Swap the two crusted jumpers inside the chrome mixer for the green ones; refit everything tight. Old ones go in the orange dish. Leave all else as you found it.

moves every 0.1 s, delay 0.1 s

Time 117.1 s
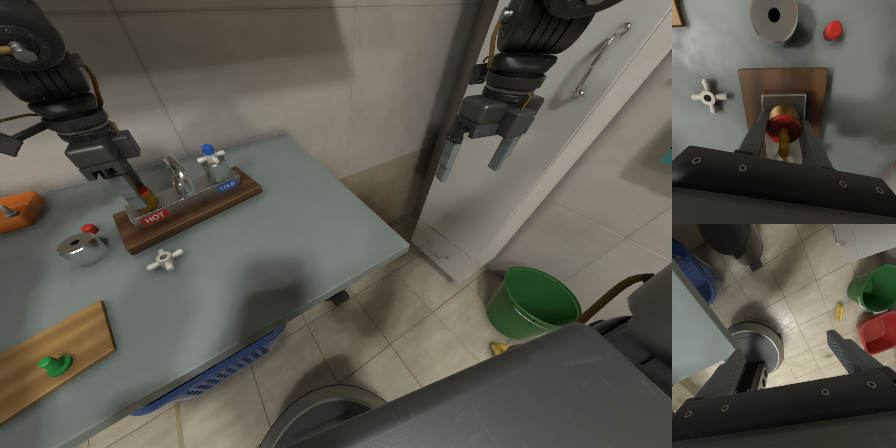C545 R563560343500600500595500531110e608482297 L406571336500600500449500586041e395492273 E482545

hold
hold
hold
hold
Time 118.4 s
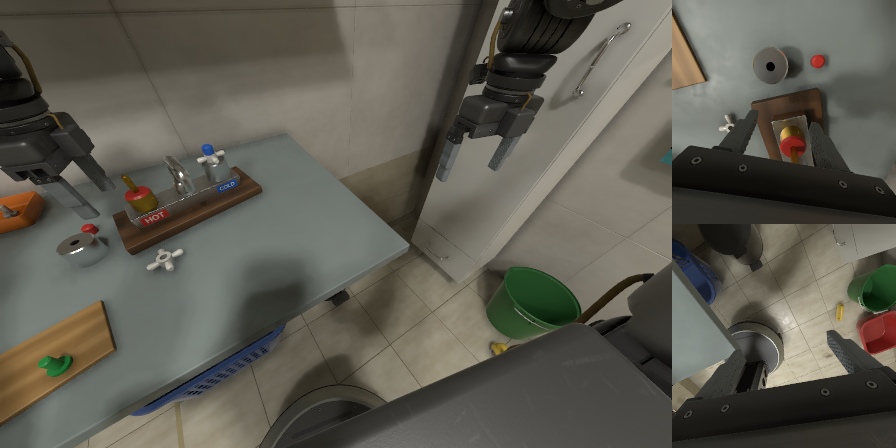C545 R563560343500600500595500531110e608482297 L395566324500600500473500596069e386488260 E482545

L476522473500515500500
L481521479500512500500
L487518485500508500500
L494511493
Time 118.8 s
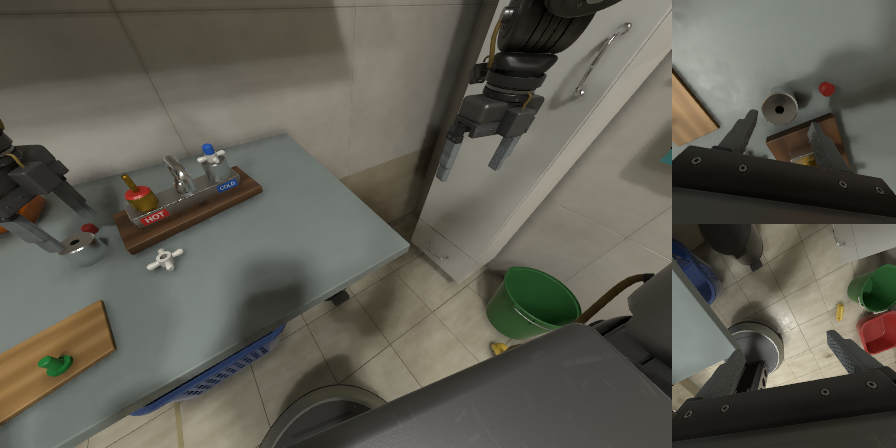C545 R563560343500600500595500531110e608482297 L388573315500600500489500599069e377492254 E482545

hold
L500500500
hold
hold
L500513499e491512504
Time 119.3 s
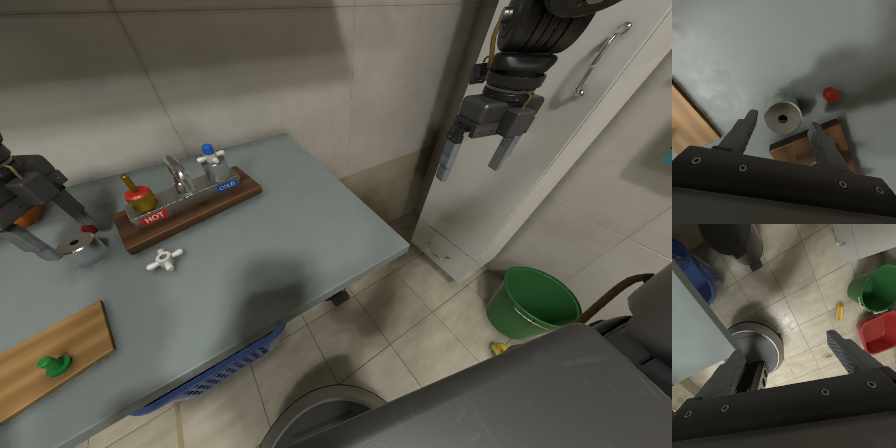C545 R563560343500600500595500531110e608482297 L386575314500600500491500600069e375493252 E482545

L499525499e486520507
L498528499
L498520499
L500511499500500500500
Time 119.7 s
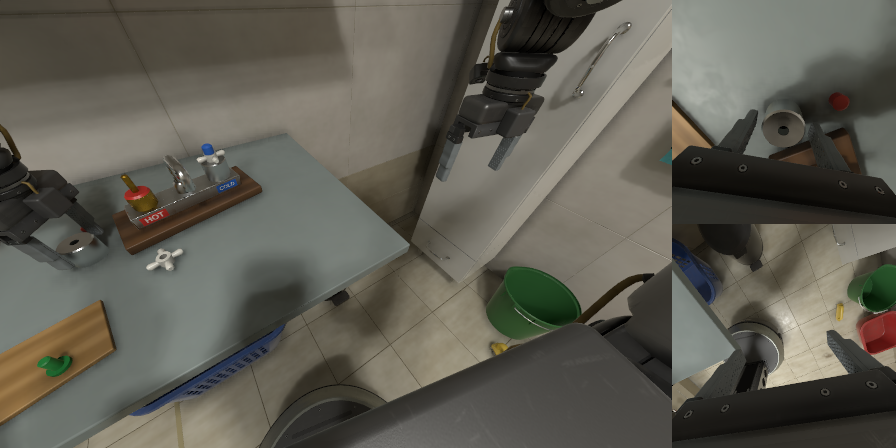C545 R563560343500600500595500531110e608482297 L386584314500600500491500600069e371500254 E482545

hold
L500501500
hold
L500500500500500500469
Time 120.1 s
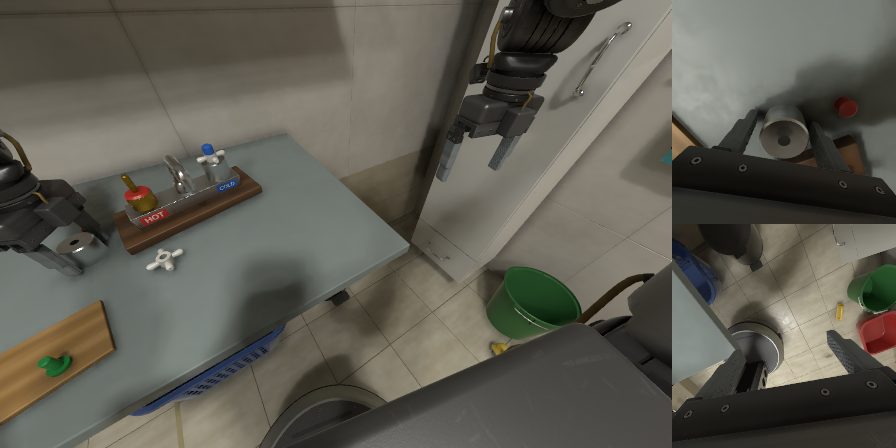C545 R563560343500600500595500531110e608482297 L386586313500600500491500600069e370500255 E482545

hold
hold
hold
hold
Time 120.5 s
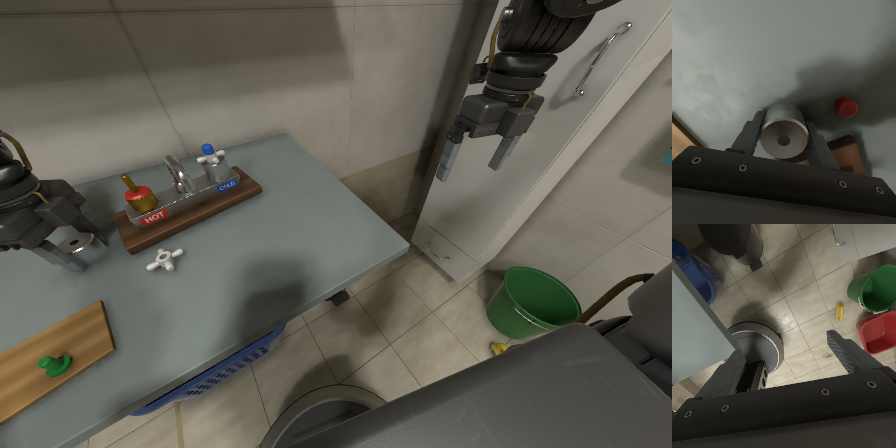C545 R563560343500600500595500531110e608482297 L386586313500600500491500600051e370500255 E482545

hold
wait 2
L503488503500501500500
L506474507
L512461513500502500500
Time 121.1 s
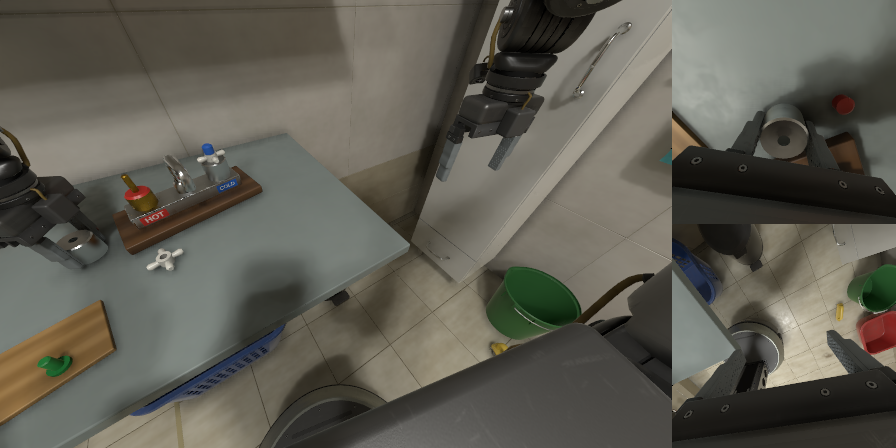C545 R563560343500600500595500531110e608482297 L387583314500600500492500600051e371500255 E482545

L516456517500502500500
L519453520500503500500
L519454522500503500500
L520460522500503500500e541478515
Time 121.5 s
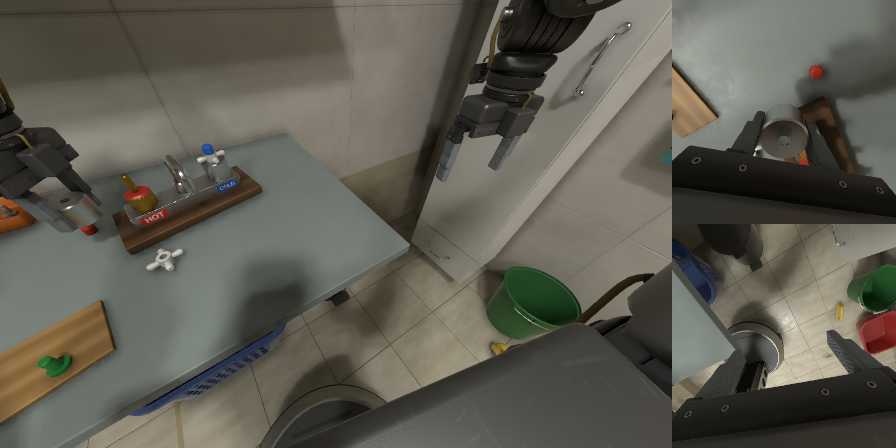C545 R563560343500600500595500531110e608482297 L393565321501600500495500600051e381491258 E482545

L520468521500502500500e543480514
L519481520500503501500e536488515
L517492520e526496517
L515500519500502500500e519502517
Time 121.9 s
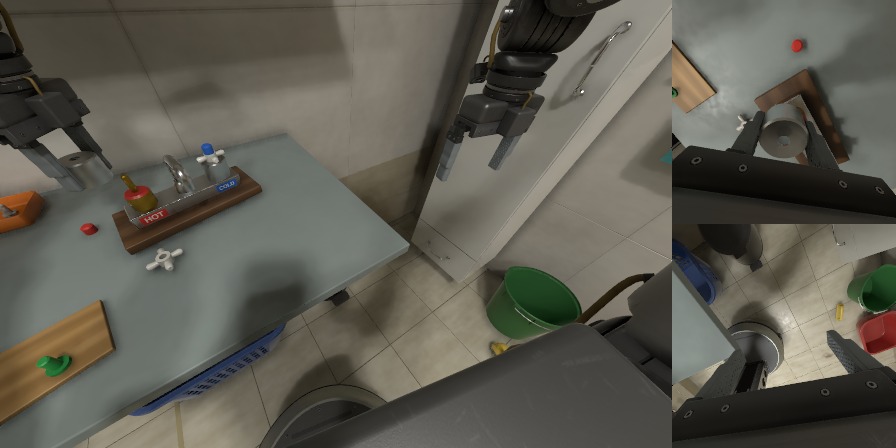C545 R563560343500600500595500531110e607482297 L402554331500600500499500600051e399483266 E482545

L514505516500502499500
L510514511
L505522505
L500525501
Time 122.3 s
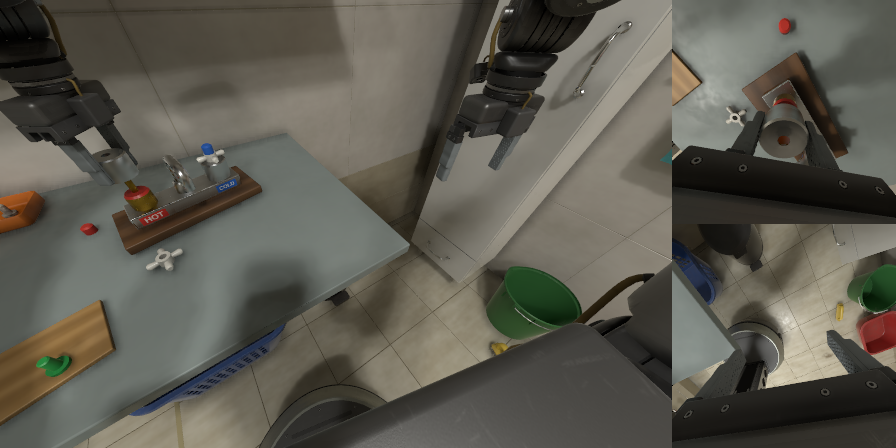C545 R563560343500600500595500531110e607482297 L406557336500600500501500600051e402485270 E482545

L499523500
L500513500e489509503
hold
hold
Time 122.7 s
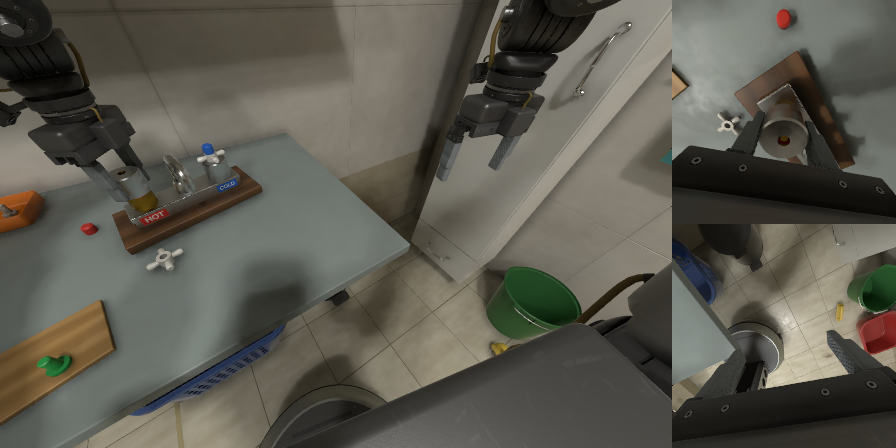C545 R563560343500600500595500531110e608482297 L406565336501600500501500600051e397490272 E482545

L500500500
hold
L500501500
L500502500
L500503499
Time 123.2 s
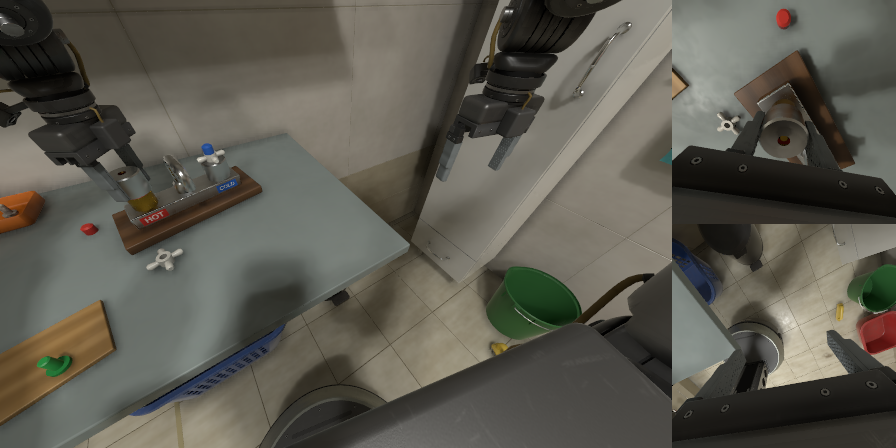C545 R563560343500600500595500531110e608482297 L406565336501600500501500600051e397490272 E482545

L500504499
L500505500
L500505500
L500505500
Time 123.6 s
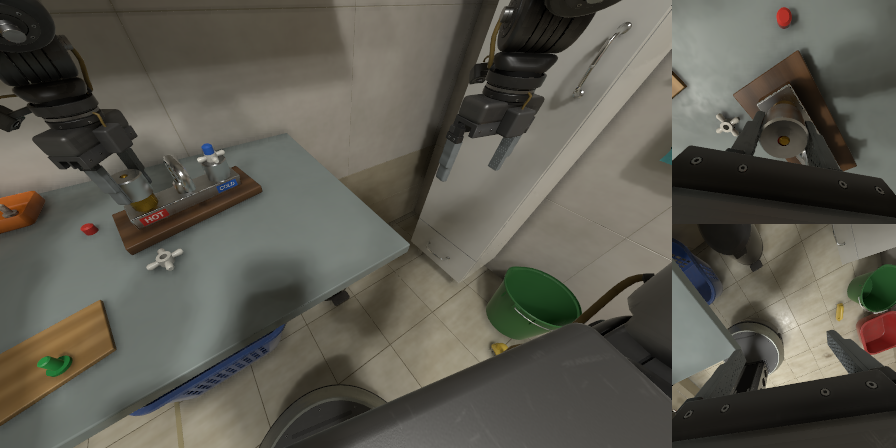C545 R563560343500600500595500531110e608482297 L406567336500600500501500600051e396491272 E482545

L500505500
L500505500
L500505500
L500505500
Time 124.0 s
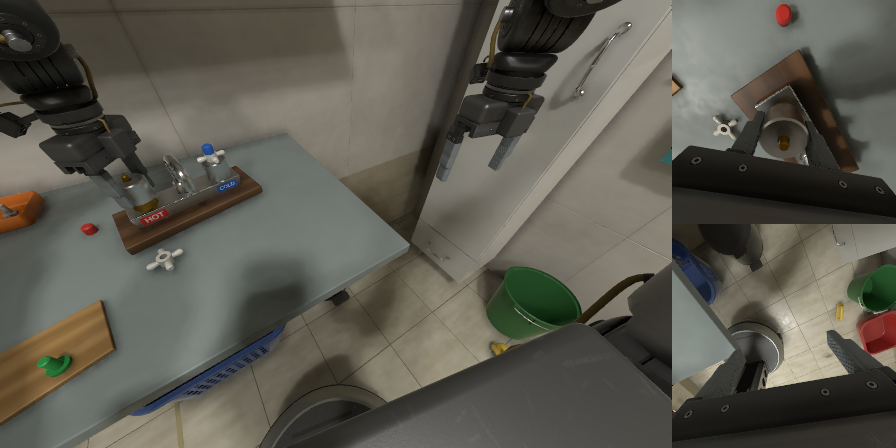C545 R563560343500600500595500531110e608482297 L406569336501600500501500600051e395492273 E482545

L500505499
L500505499
L500505500
L500505500
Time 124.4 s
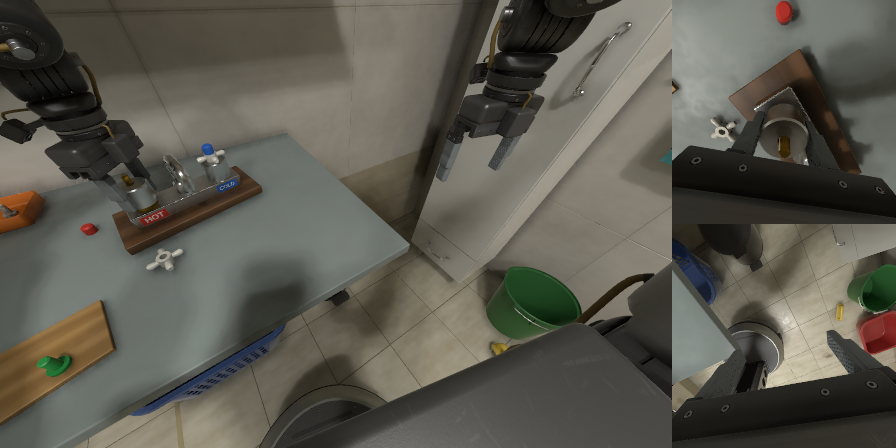C545 R563560343500600500595500531110e608482297 L406571336501600500501500600051e394493273 E482545

L500505500
L500504500
hold
L500501500500500501517
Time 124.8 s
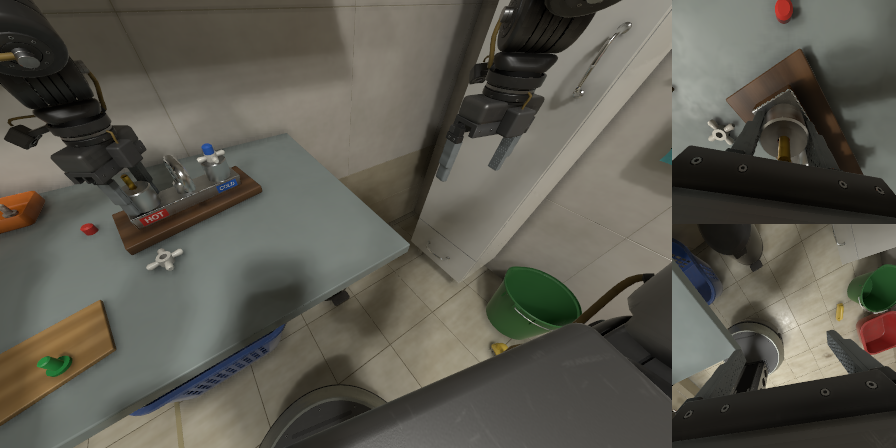C545 R563560343500600500595500531110e608482297 L406573336500600500501500600051e393494274 E482545

hold
L500501500500500500500
hold
hold
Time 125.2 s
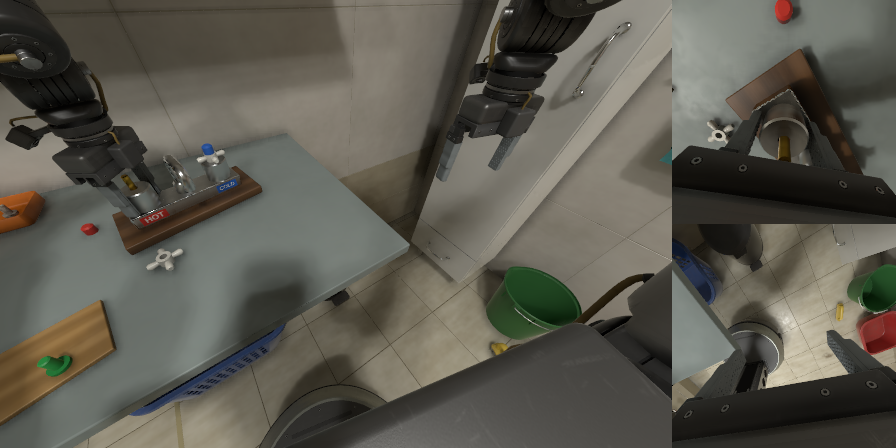C545 R563560343500600500595500531110e607482297 L406574336500600500501500600068e393494274 E482545

hold
hold
hold
L500485500
L500470499
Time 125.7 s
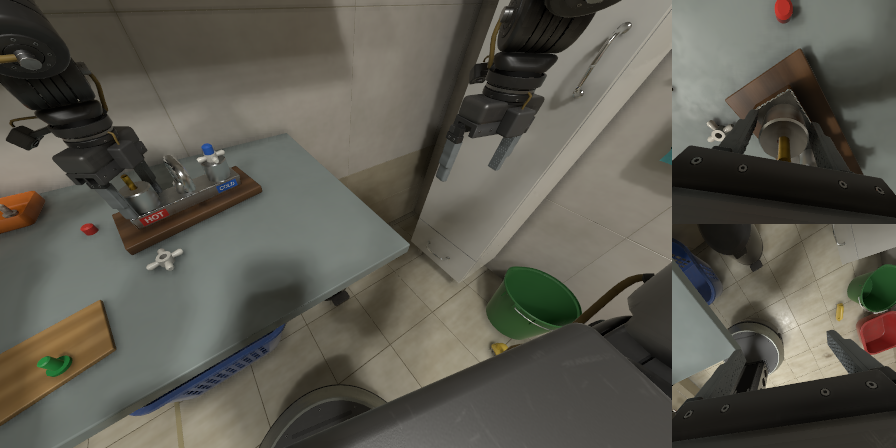C545 R563560343500600500595500531110e607482297 L406574336500600500501500600068e393494274 E482545

L501459498
L503459496
L507469490
L512482482500501500484
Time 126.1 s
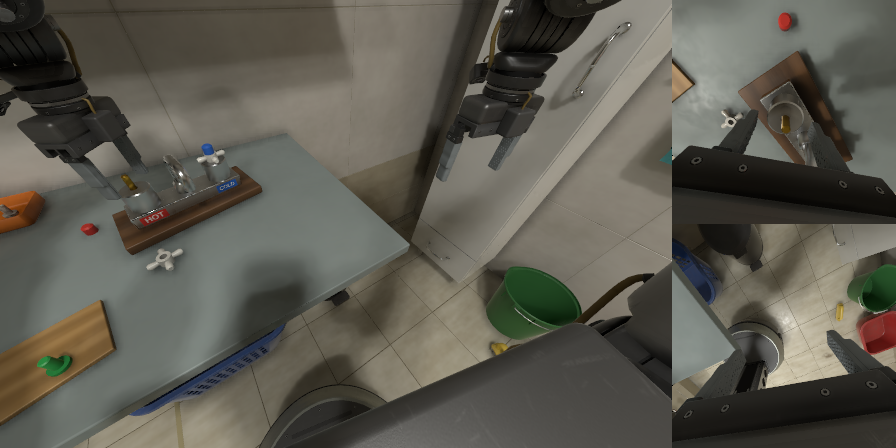C545 R563560343500600500595500531110e607482297 L406560335500600500501500600068e399487271 E482545

L517496475
L519506471
L521522470
L521536470
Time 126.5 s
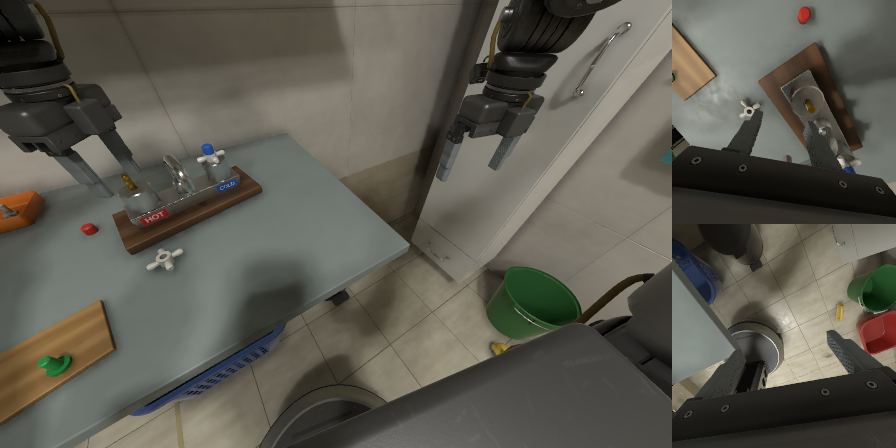C545 R563560343500600500595500531110e607482297 L413556326500600500502500600052e396484264 E482545

L521546471
L520547473
L516541478e486516506
L511531484
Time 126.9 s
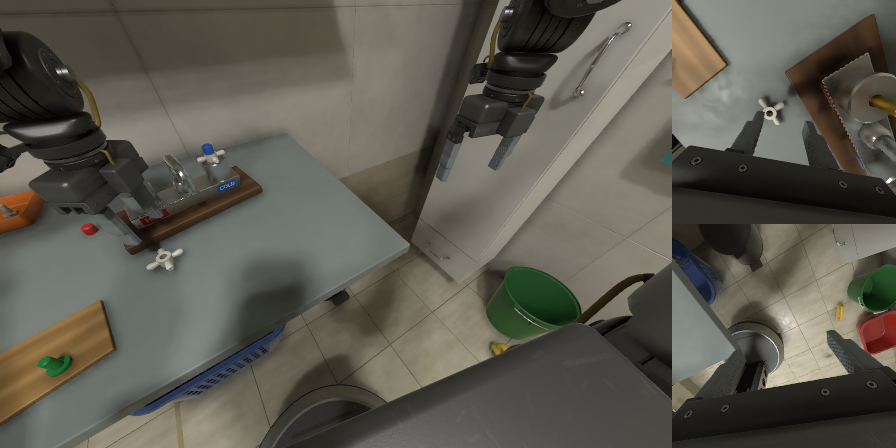C545 R563560343500600500595500531110e608482297 L421573315500600500502500600052e386491263 E482545

L505516492
L502506497
hold
hold
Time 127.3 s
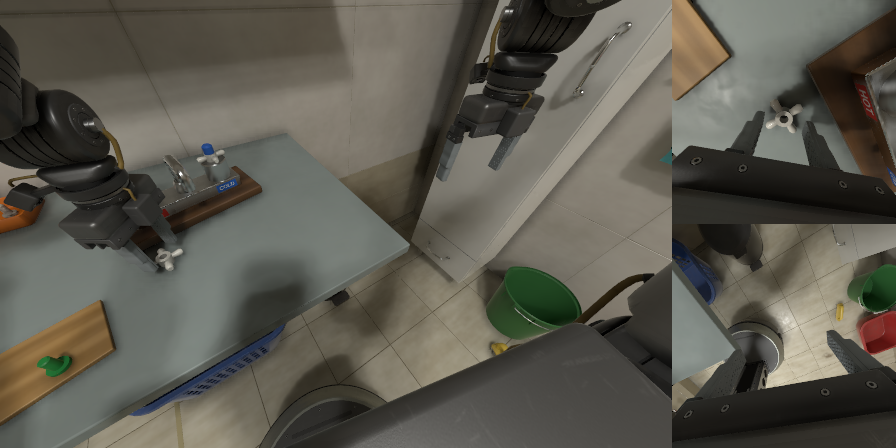C545 R563560343500600500595500531110e608482297 L424581310500600500502500600052e384494265 E482545

hold
L499504500
L498508500
L498511500
L499510500
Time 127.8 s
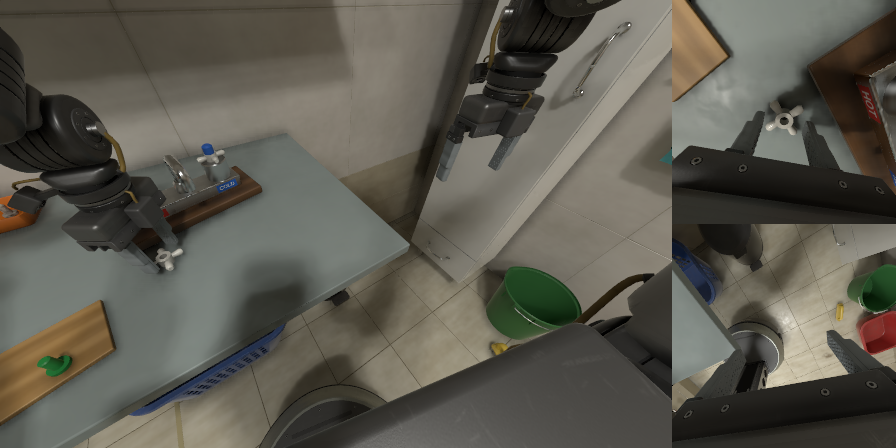C545 R563560343500600500595500531110e607482297 L424583310500600500502500600052e383495265 E482545

L499507500
hold
L500501500
L500500500500500500467
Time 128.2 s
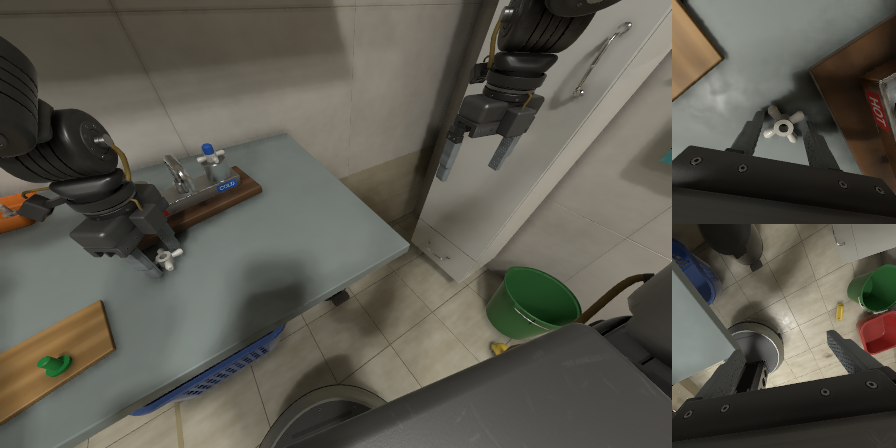C545 R563560343500600500595500531110e607482297 L423586310500600500502500600052e382496266 E482545

hold
L500500500
hold
hold
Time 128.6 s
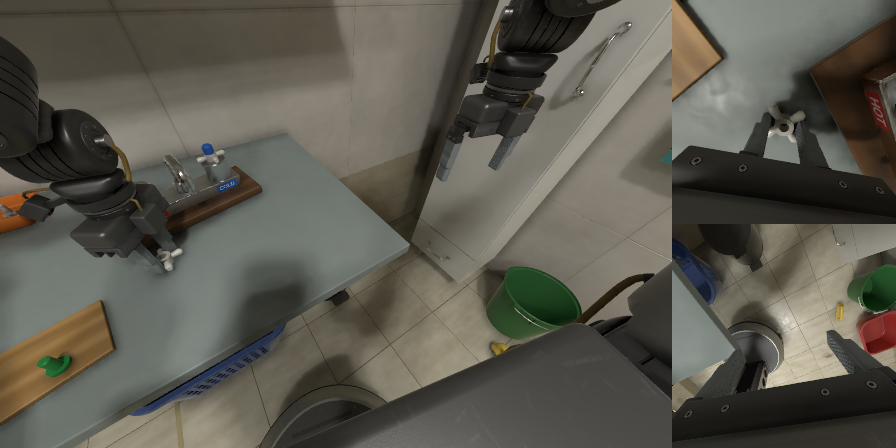C545 R563560343500600500595500531110e607482297 L423586311500600500502500600034e382496266 E482545

hold
L500487501
L498473503
L493461510
L487455518e515479489
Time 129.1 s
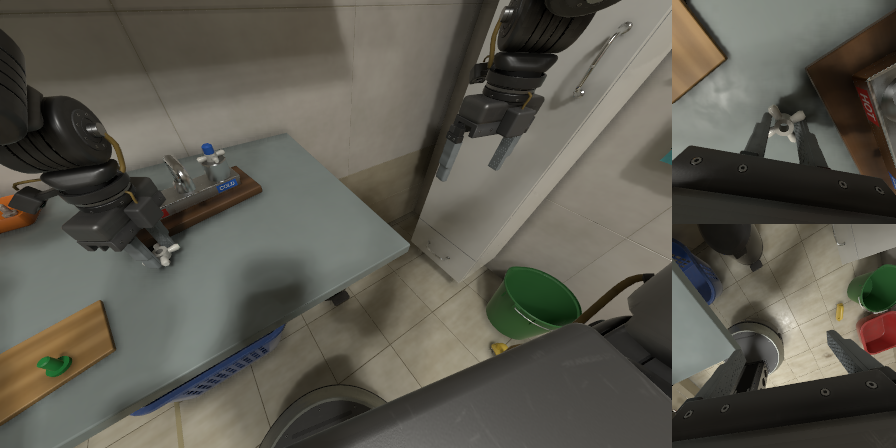C545 R563560343500600500595500531110e608482297 L423579311500600500502500600033e384492263 E482545

L483453525e521478493
L481454528e526480499
L480461529e528485506
L480469530500499501500e532487509
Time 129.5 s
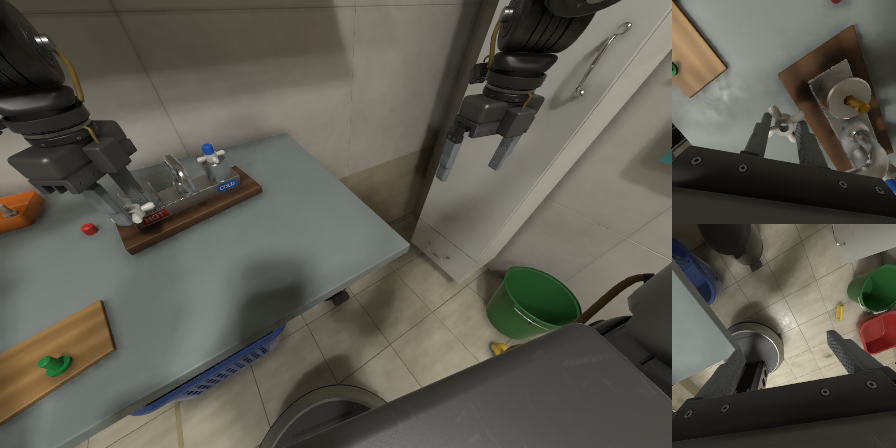C545 R563560343500600500595500531110e608482297 L417562320501600500502500600033e391486262 E482545

L480482530e530492513
L481494528e523499516
L484502522e513504515
L489504515e507506511
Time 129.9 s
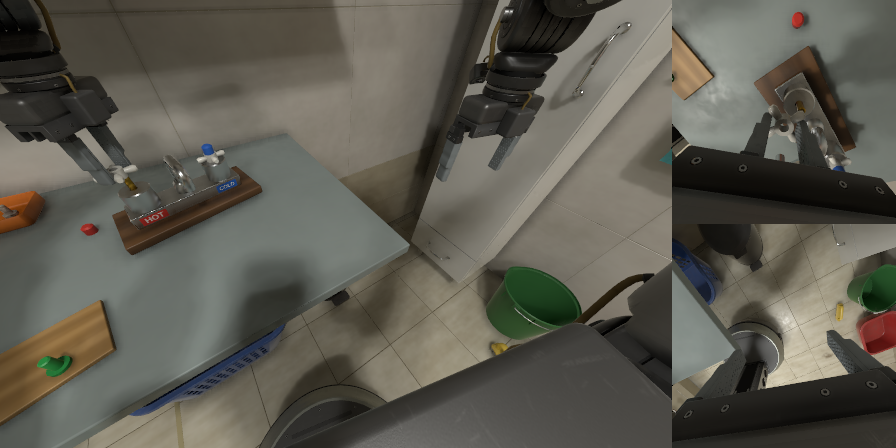C545 R563560343500600500595500531110e607482297 L409554332500600499501501600033e402483267 E482545

L494503507
hold
hold
hold
